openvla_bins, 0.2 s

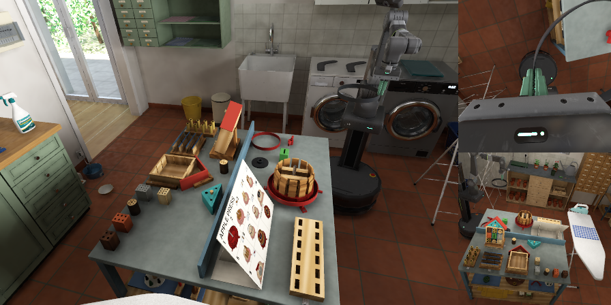R 761 -303 1327, 4 81 59, -92 -20 35, 3. Base. Camera 979, -4 -81 -59

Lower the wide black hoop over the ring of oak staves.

128 127 128 128 128 128 0 129 129 127
